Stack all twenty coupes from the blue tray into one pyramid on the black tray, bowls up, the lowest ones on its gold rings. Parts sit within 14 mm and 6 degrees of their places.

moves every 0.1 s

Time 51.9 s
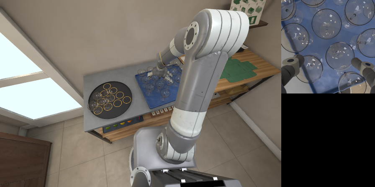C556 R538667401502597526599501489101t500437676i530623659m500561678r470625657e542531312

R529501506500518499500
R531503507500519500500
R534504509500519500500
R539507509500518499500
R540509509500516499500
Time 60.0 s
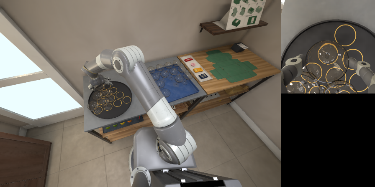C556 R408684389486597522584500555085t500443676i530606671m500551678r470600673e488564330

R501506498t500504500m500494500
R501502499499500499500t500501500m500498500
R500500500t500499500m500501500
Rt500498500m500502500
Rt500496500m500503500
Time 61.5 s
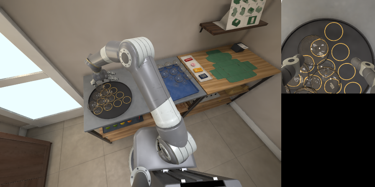C556 R420671391487597521585500553100t500438676i530623659m500560678r470622660e497555327

R551490507498505499500i500502498e531480498
R553494508498507499500e528483497
R553496507498509498500i500503497e525485496
R553497507498509498500
R552498507498509499500
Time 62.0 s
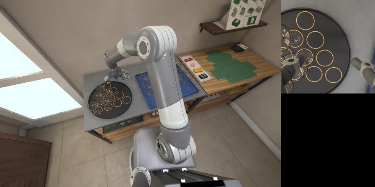C556 R449668396491598519591500540100t500438676i530622659m500560678r470622659e512545326

R552499508498510499500
R552499507497511499500
R552499507497512499500
R553499508497512499500
R553499507497512499500
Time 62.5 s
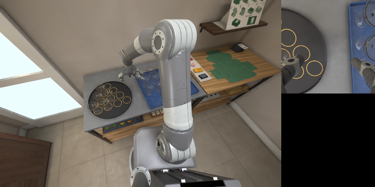C556 R478667400496599516598501520100t500438676i530622659m500560678r470622659e523540323

R552499507497512499500e520497499
R553500508497513499500e520498501
R553500508497513499500e518499501
R553500508497513499500
R552500507497513500500
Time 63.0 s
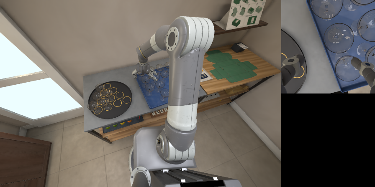C556 R504667404500599511600500498100t500438676i530622659m500560678r470622659e534538323

R553499508497512500500
R553500508497512500500
R552501508498512500500
R552500508498512500500
R553500508497512500500e521506506
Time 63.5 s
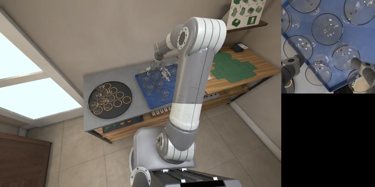C556 R536667409502600506596500472100t500438676i530622659m500560678r470622659e543540325

R553501508497511501500
R553501508498510501500
R553501508498510500500
R553502508499510500500
R552504508499508501500
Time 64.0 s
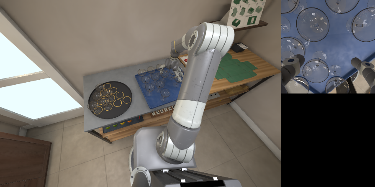C556 R562668413501600502590500456100t500438676i530622659m500560678r470622659e554545329

R552505508499507501500
R550507507499506500500e524517509
R547510506499505500500
R540512505
R530512505
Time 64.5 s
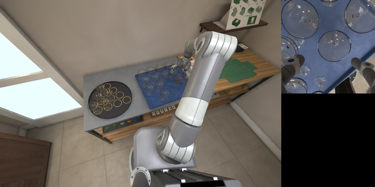C556 R590673417499600500585500447100t500438676i530622659m500560678r470622659e566554334

R519509503
R510506502
R505504500
hold
hold
hold
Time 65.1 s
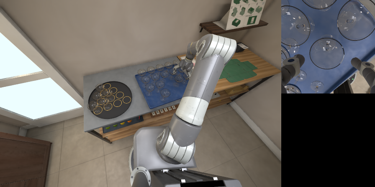C556 R594675418500600500585500447100t500438676i530622659m500560678r470622659e569557336

hold
R499513500t500501500i500502498m500499500
R499525500t500504500i500501499m500494500r500501499
R499526500t500503500i500503498m500497500r500503497
R500517500t500511500m500490500r500503497
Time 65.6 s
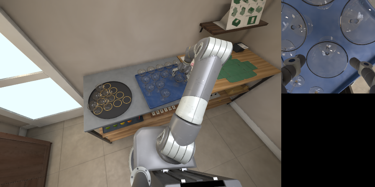C556 R594683418500600500585500447094t500440676i530622660m500557678r470621660e570561338

R500508500m500488500
Rt500497500m500495500
Rt500497500i500499501r500502498
Rt500501500i500493506m500495500r500498502
Rt500502500r500495504
Rt500506499i500492506m500492499r500494505
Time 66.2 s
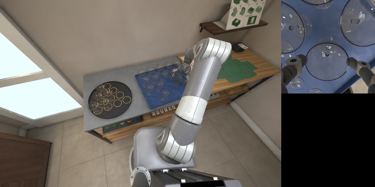C556 R594686418500600500585500447086t500442676i530619661m500551678r470618663e570562339

Ri500492506r500494504
Rt500506500i500492506r500495504
Ri500492505m500492499r500496503
R500499499i500492505r500495503
R499495499i500493504r500499501
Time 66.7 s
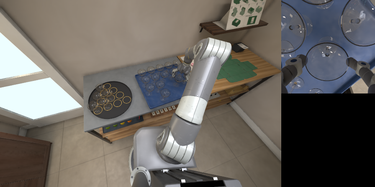C556 R594686418500600500585500447084t500443676i530607670m500550678r470610669e570562339

R498489498i500493504
R495480496
R491471493
R485462489e491473481
R479458485
